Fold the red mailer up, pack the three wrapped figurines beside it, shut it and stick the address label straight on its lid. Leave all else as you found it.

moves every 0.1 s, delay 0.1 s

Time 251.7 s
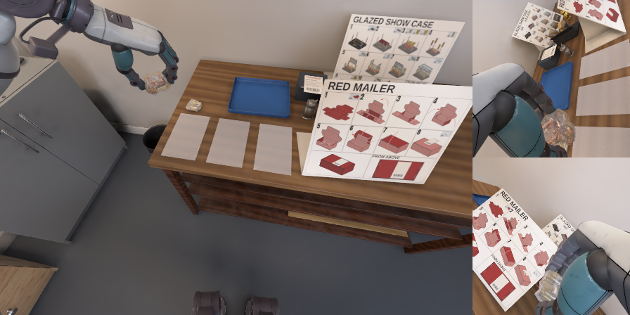C557 R656556281502596529471473592045t522523653i530586655m506592654e648602181 L452573360495597524408505460046t521480653i529410654m506416655e347566277

hold
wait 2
B500498500
B499496500
B498493500
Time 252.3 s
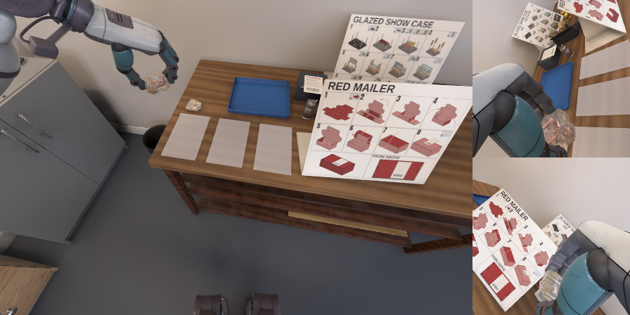C557 R656555281502596529471473592045t522523653i530586655m506592654e649602181 L452573360495597524408505460046t521480653i529410654m506416655e348566277

B498491500
B498489500
B497488500
Rt500518497m500494499 B496486500
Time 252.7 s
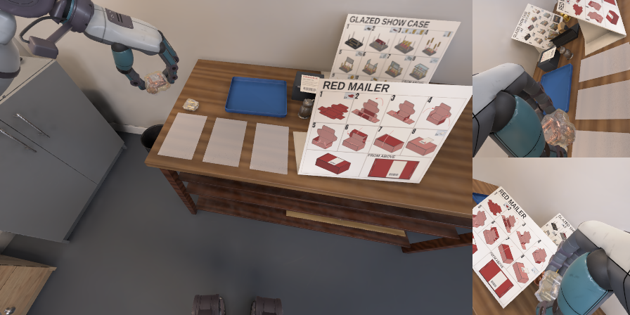C557 R656556281502596529471473592045t522523653i530586655m506592654e649602181 L452573360495597524408505460046t521480653i529410654m506416655e348566277

L500500500 B496484500
B496482500
B495480500
B495478500
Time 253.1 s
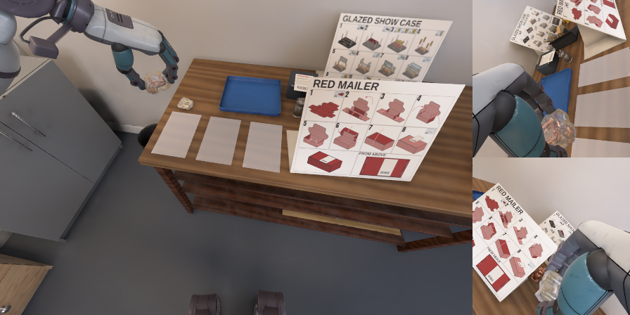C557 R656556281502596529471473592045t521524653i530586655m506592655e649602181 L452573360495597524408505460046t521480653i529410654m506416655e348566277

B495476500
B494475500
B493473500
B493472500
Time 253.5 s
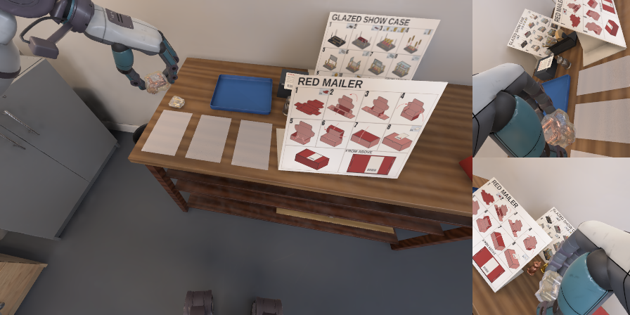C557 R656556281502596529471473592045t521524653i530586655m506593655e650602181 L452573360495597524408505460046t521480653i529410654m506416655e349566277

B493470500
B493469500
B492467500
B492466500
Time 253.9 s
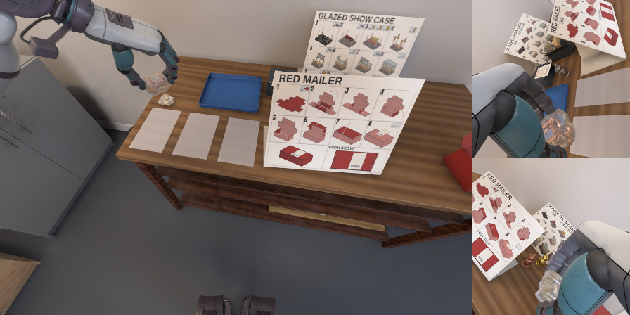C557 R656556281502596529471473592045t521524653i530586655m506593655e650602181 L452573360495597524408505460046t521480653i529410654m506416655e349566277

B492465500
B492464500
Lt501478496i501513497m499507498 B491463500
B491463500
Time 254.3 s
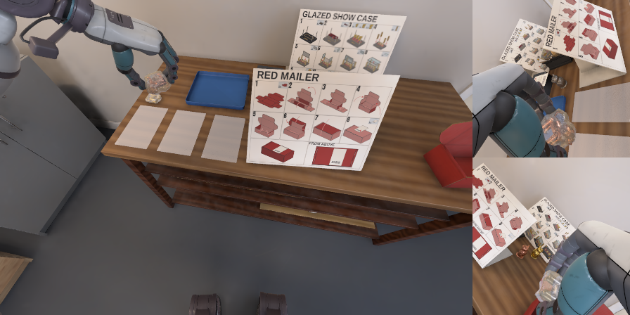C557 R656556281502596529471473592045t521524653i530586655m506593655e650602181 L452573360495597524408505460045t521479653i529411654m506417655e349566277

B491462500
B491461500
B490460500
B490460500
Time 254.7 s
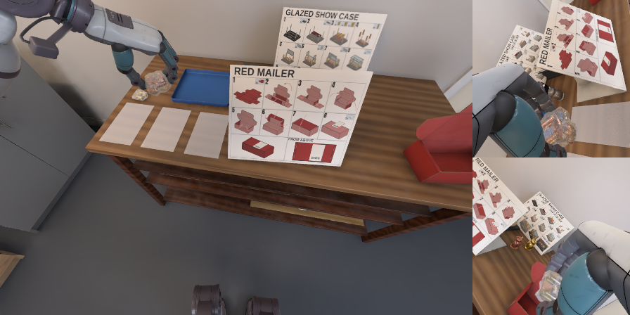C557 R656556281502596529471473592045t521524653i530586655m506593655e650602181 L452573360495597524408505460044t521478653i530411654m505417655e349566277

B491460500
Rt502518496 B491460500
B490459500
B490459500
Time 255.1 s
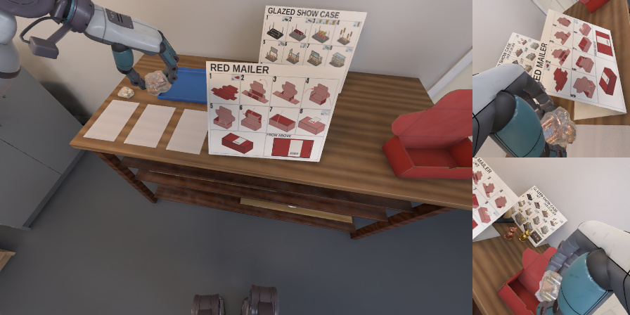C557 R656556281502596529471473592045t521524653i530586655m506593655e650602180 L452573360495597524408505460044t521478653i530411654m505417655e349566277

B491460500
B491460500
B490460500
B490460500
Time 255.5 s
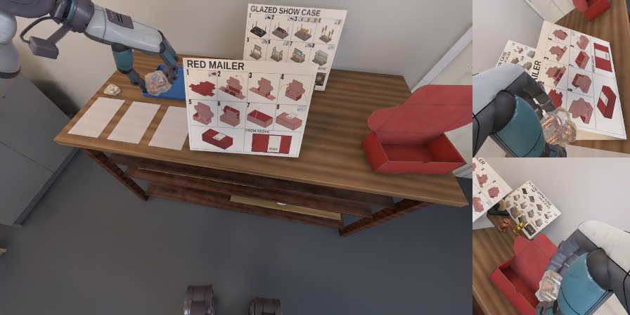C557 R656556281502596529471473592045t521524653i530586655m506593655e650602181 L452573360495597524408505460044t521478653i530411654m505417655e349566277

B491461500
B491462500
B491462500
B491463500
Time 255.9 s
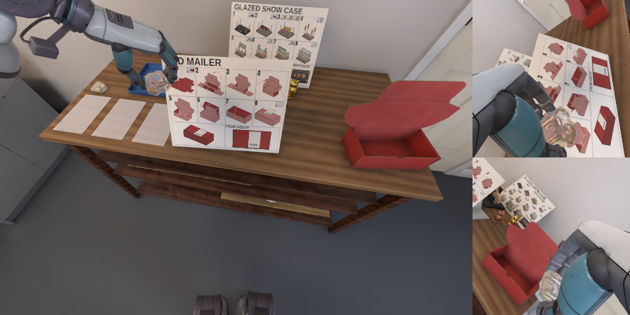C557 R656556281502596529471473592045t521524653i530586655m506593655e650602181 L452573360495597524408505460044t521478653i530411654m505417655e349566277

B492464500
B492465500
B492466500
B492468500
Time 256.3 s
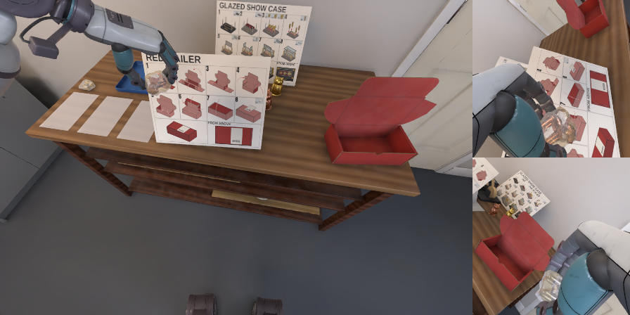C557 R656556281502596529471473592045t521524653i530586655m506593655e650602181 L452573360495597524408505460044t521478653i530411654m505417655e349566277

B493469500
B493470500
B493472500
B493474500
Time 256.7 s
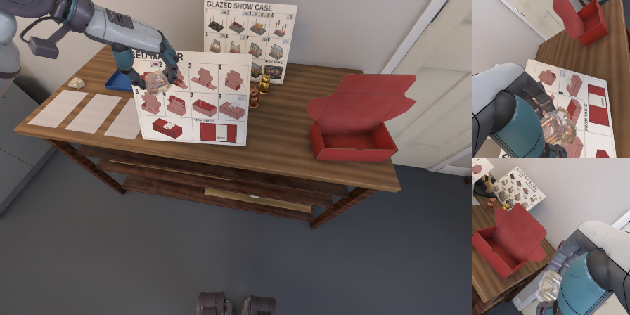C557 R656556281502596529471473592045t521524653i530586655m506593655e649602181 L452573360495597524408505460044t521478653i530411654m505417655e349566277

B494475500
B495476500
B495478500
B495480500
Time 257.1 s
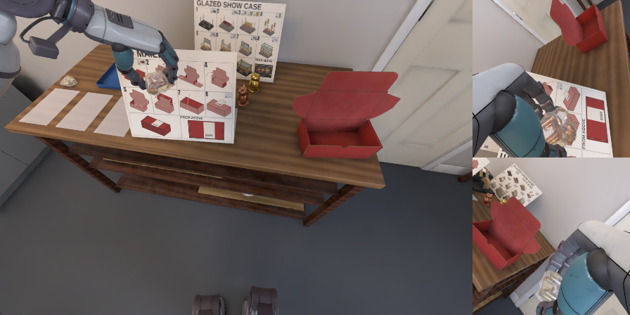C556 R656556281502596529471473592045t521524653i530586655m506593655e649602181 L452573360495597524408505460044t521478653i530411654m505417655e348566277

B496482500
B496484500
Rt503518497m500493498 B496486500
B497487500
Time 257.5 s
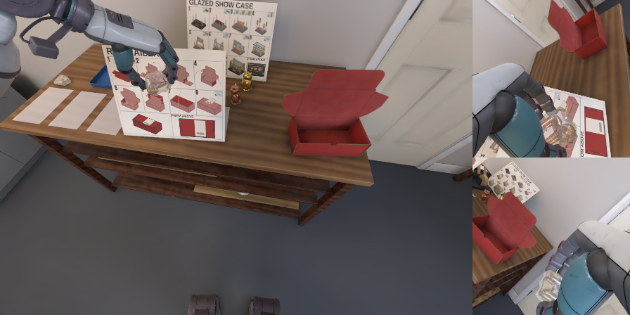C557 R656556281502596529471473592045t521524653i530586655m506593655e648602181 L452573360495597524408505460044t521478653i530411654m505417655e348566277

B498489500
B498492500
B499494500
B499496500
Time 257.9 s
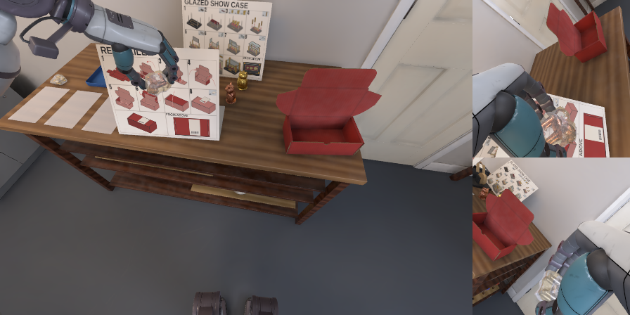C557 R656556281502596529471473592045t522524653i530586655m506592654e648602181 L452573360495597524408505460044t521478653i530411654m505417655e347566277

hold
hold
hold
hold
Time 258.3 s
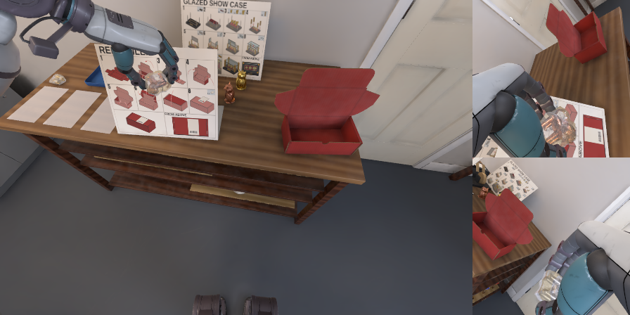C557 R656556281502596529471473592045t522524653i530586655m506592654e648602181 L452573360495597524408505460044t521478653i530411654m505417655e347566278

hold
R500501501 L501500500
R498504505500498499500 L507502500500501500500
R496509511499496498500t500518497 L515504500
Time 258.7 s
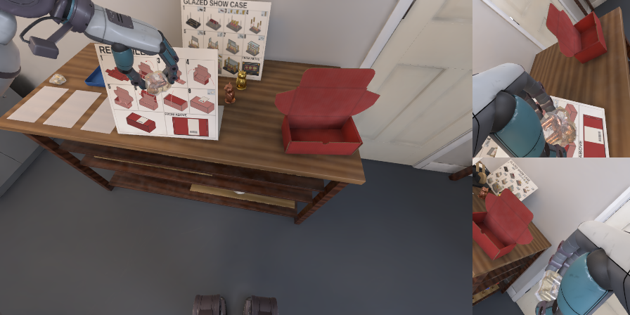C557 R656556281502596529470473591045t522524653i530586655m506592654e648602181 L452573360495597524408505460044t521478653i530411654m505417655e348566278

R493517520498492498500 L527508501501502501500
R491523528498489497500 L537511502501504501500
R489528533498488496500 L544512502501505501500
R488529535498487495500 L546513501501505500500
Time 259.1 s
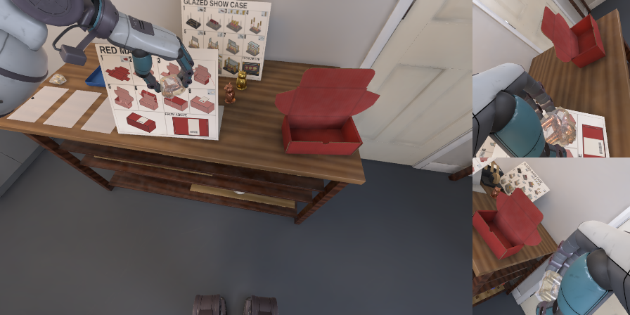C557 R652564291502596527457477587045t521523653i530586655m506592654e650600184 L465577361495597525407504464044t521478653i530411654m505417655e357572289

R487529535498486495500 L546514500501505500500
R487529535498486495500 L546513501502505500500
R487529535498487495500 L547513501502505500500
R487530535498487496500 L546513501501505501500e533511526
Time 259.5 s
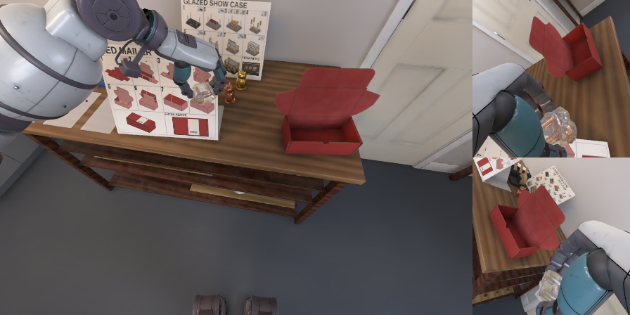C557 R647577306504597523439484578045t521523653i530586655m506592654e655595189 L486583361496596527404504472044t521478653i530411654m505417655e371580301

R487530535498486496500 L546513501501505501500e533509525
R487529535498486495500 L546513501501504500500
R487529535499487495500 L546514501501504500500
R487528536499487496500 L546513501502505500500
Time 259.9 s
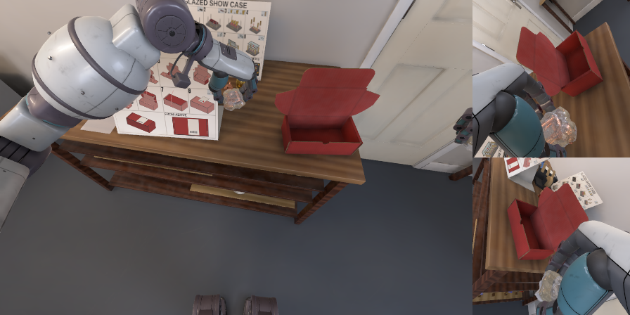C557 R641590321507598520423492564045t521523653i530586655m506592654e661586198 L506589362496596528403503478044t521478653i530411654m505417655e386584312

R487528534499487496500 L546514501502505500500
R489525530499488496500 L546513500501505500500i499512498m501507498
R492519522499491497500 L546513500501505500500
R495511515500494498500 L546513501502505500500
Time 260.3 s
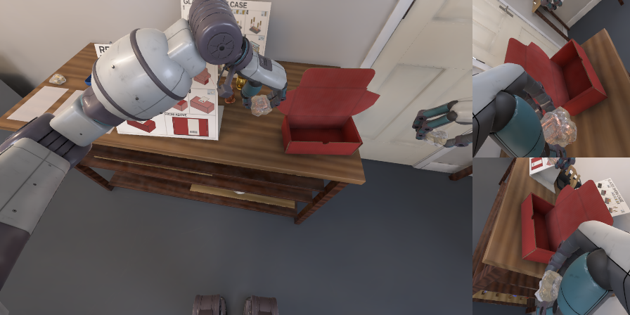C557 R637602334509598518413499549045t521523653i530586655m506592654e668574209 L526595362498595530401502485044t521478653i530411654m505417655e404588319

R497505507 L546514500502505500500
L546513500501505500500
L546513501501505500500e538502511
L546513501502505500500
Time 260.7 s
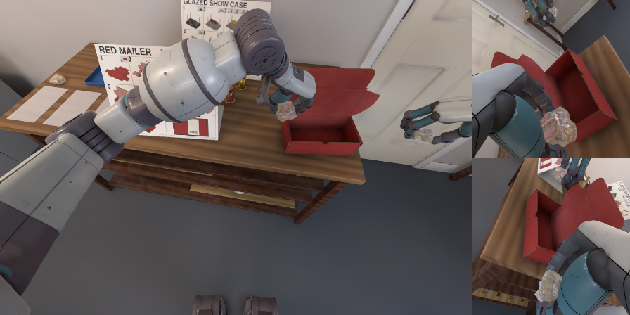C557 R635604337510598518411500546045t521523653i530586655m506592654e669572211 L547601362499595531400501493044t521478653i529411654m506416655e421590324

L546513501502505500500
L546513501501504500500
L544512501501504500500
L540512501501504500500
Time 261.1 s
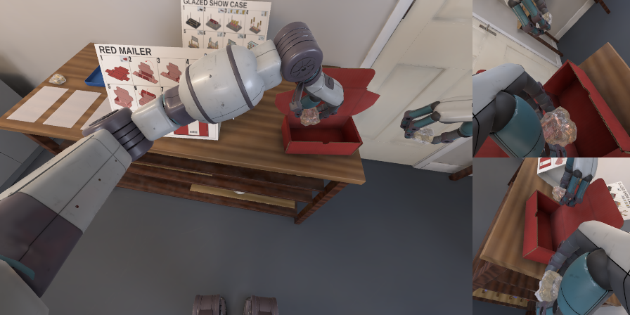C557 R635604337510598519411500546045t521523653i530586655m506592654e668572210 L567607363500594533400500499044t521478653i529411654m506416655e438591327

L530509501501503500500
L519506501501502500500
L508502500501501499500
hold
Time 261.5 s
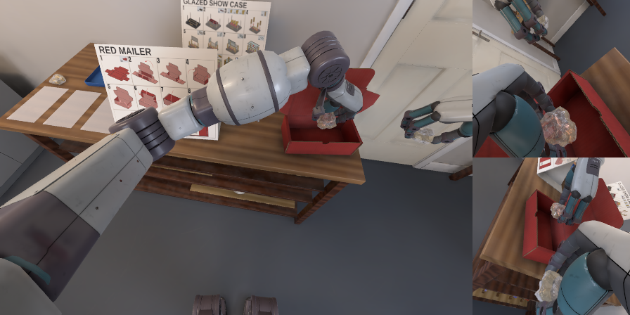C557 R635604337509598519411500546045t521523653i530586655m506592654e668573210 L578611363500594534400499503044t521478653i529411654m506416655e447591327

hold
hold
L500506500497500500500
L500512499493500500500
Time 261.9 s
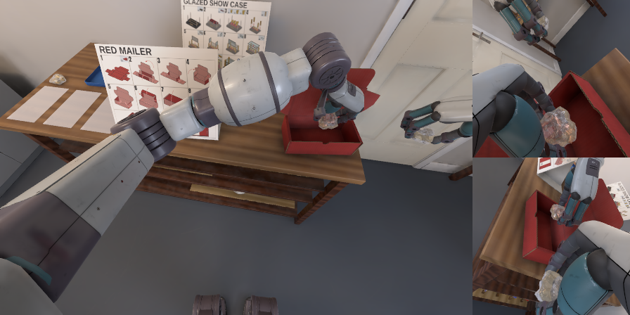C557 R636604337509598519411500546045t521523653i530586655m506592654e668573211 L579611363501594534400500503044t521478653i529411654m506416655e447592327

L499520498491500500500
L499526497491500500500
L500529497494500500500
L500529497e498510494
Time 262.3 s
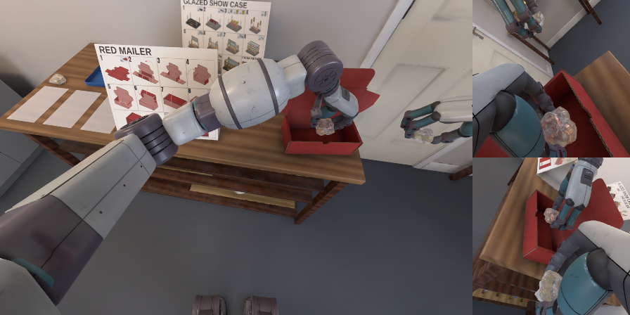C557 R636604337509598519411500546045t521523653i530586655m506592654e668573210 L578621361501598522400500503044t521478653i529411654m506416655e447597324

L500528498
L499525498500500500500
L499520498
L500514499
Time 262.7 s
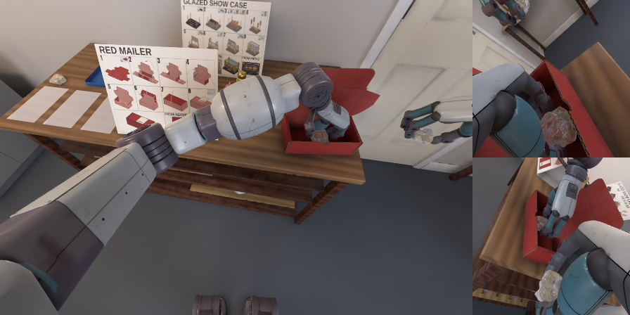C557 R635604337509598519411500546045t521523653i530586655m506592654e668573210 L578632360501598521400500503044t521478653i529411654m506416655e446601322

L500509500
L500505500
hold
hold
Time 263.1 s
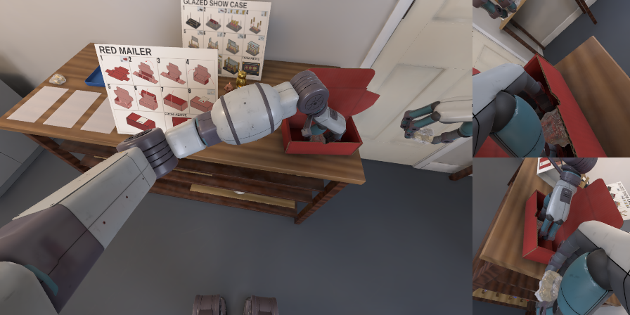C557 R635604337509598519411500546045t521523653i530586655m506592654e668573211 L578636360501598521400500503044t521478653i529411654m506416655e446602321

hold
Lt501490499i500507499m500504499
Lt499500500i500501500m500501500
Lt500501500i500499500m500499500
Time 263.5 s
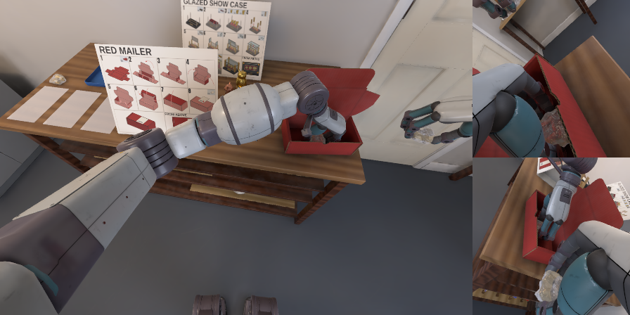C557 R635604337509598519411500546045t521523653i530586655m506592654e668573210 L578636360501598521400500504045t521479653i529410654m505416655e446602321

hold
Lt501500500i500499500m500499500
L500500500i500499500m500499500
Lt500504500i500495500m500494500
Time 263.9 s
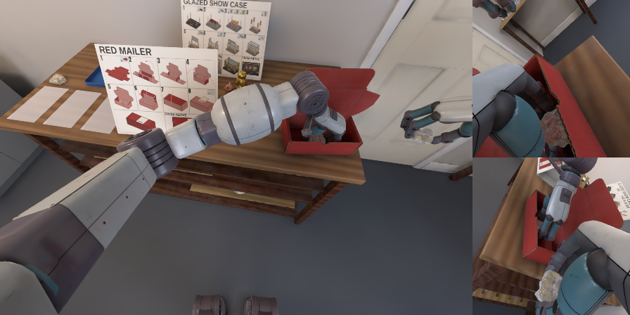C557 R635604337509598519411500546045t521523653i530586655m506592654e668573210 L578636360501598521400500503048t521480653i530409655m505414655e446602321

Lt500505500i500493500m500491499
Lt500503500i500495500m500490499
Lt501500500i500499500
Lt501497500m500497500
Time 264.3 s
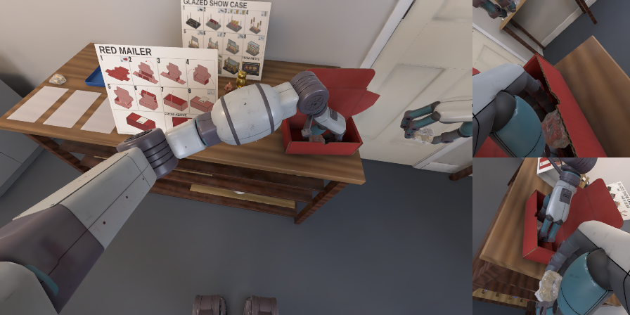C557 R635604337509598519411500546045t521523653i530586655m506592654e668573210 L578636360501598521400500503060t521484653i530403655m505404654e446602321

hold
L500496500t500497500
L500489500
L500479500t500499500
L500470498
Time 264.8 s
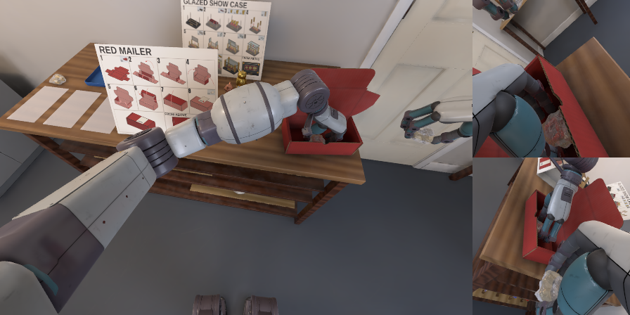C557 R635604337509598519411500546045t521523653i530586655m506592654e668573210 L578633360501598521400500503056t521480653i530404655m505403655e446600322

L499463496
L496458495
L487461495500498500500
L475469495499496500500
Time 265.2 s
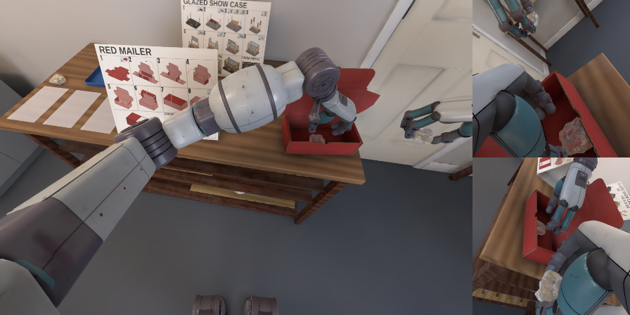C557 R635604337509598519411500546045t521523653i530586655m506592654e668573210 L577616359501598521400500503056t521480653i530404655m505403655e445594326

R497500502 L463480495499494500500e468494501
R492500504500499500500 L452488496499492500500
R483502507501498499500 L447492496499491500500
R474503512502497499500e505483512 L446494497499491500500
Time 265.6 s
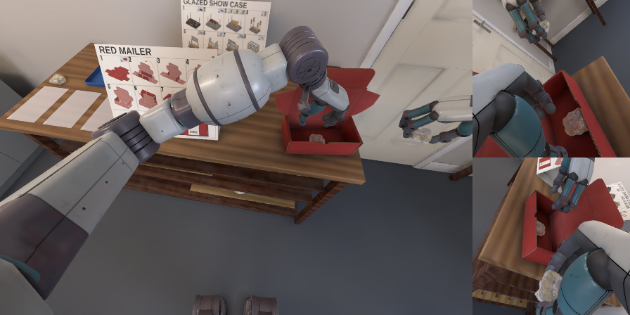C557 R633604338509598519411500545045t521523653i530586655m506592654e669571212 L559608357499598521400501493056t522480653i530404655m505403655e428593324

R468504515503496499500 L448495497499491501500
R466505516503496499500 L452494497499492501500
R467506515503496499500e505476521 L456495497499492501500
R471504514503496499500e500499519 L461496498499493500500
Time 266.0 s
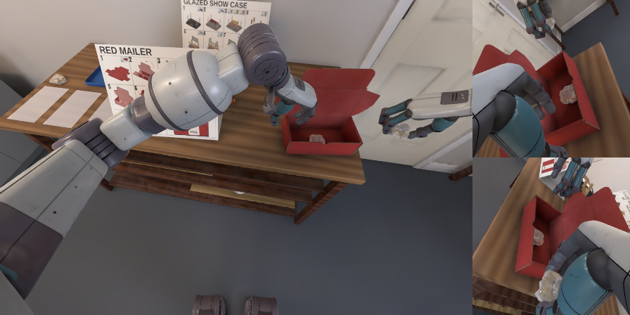C557 R620607345510597523408500540045t521523653i530586655m506592654e672560220 L538605355497598520402501480056t522480653i530404655m505403655e410594318

R474503512503496500500e491532519 L466496498499494500500
R474504512502497500500e488541519 L468496498500495501500
R470505514502497500500 L462495497500494501500
R464506517503496499500 L452495497499492500500
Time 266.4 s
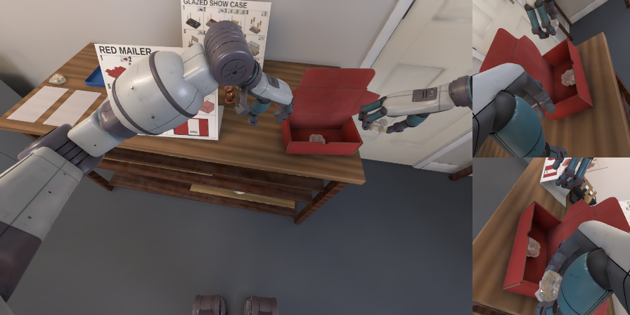C557 R608608351510596527406500535045t521523653i530586655m506592654e667574229 L522603354495598519404501471056t522480653i530404655m505403655e396593312

R461505517504495499500 L446494497499491500500
R462504517504495499500 L445494497499491500500
R472504513502497499500 L449494496499491500500e457487473
R482503509501498499500 L454493497499492500500e460485473
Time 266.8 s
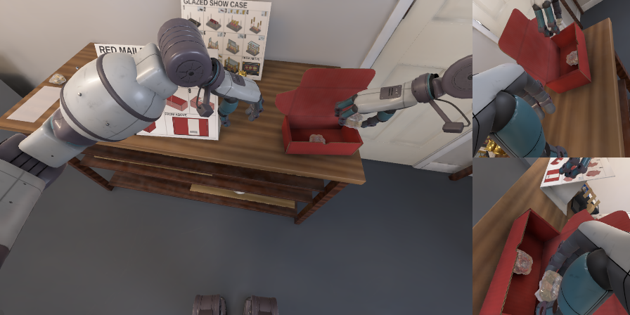C557 R592611358509594532404500529045t521523653i530586655m506592654e661585241 L499600353493598518409501459056t522480653i530404655m505403655e377589301

R491502504501499500500 L464495498500494500500
L475497498500496501500
R500500500 L487499499500497501500
hold
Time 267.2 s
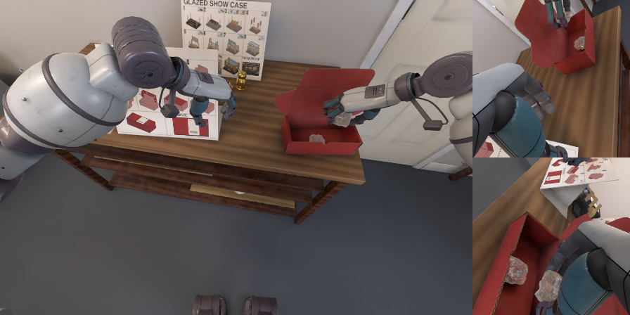C556 R589612360509594533404500528045t521523653i530586655m506592654e660587243 L485598352492598517413501451056t521480653i530404655m505403655e367586293

hold
L500500500
hold
hold
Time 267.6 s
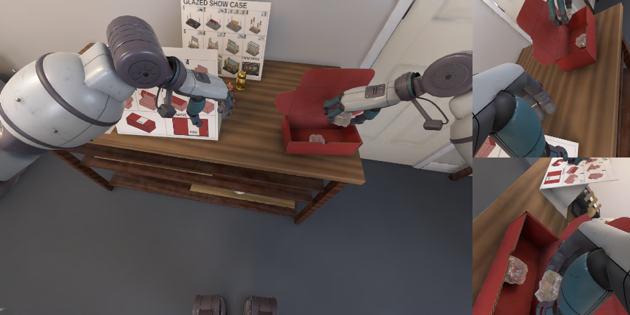C557 R588612360509594533404500528045t521523653i530586655m506592654e660587243 L484599352491598517413501451056t522480653i530404655m505403655e367586293

R501507501500502500500
R502515504500504500500
R503523506500505500500
R503528507500506500500
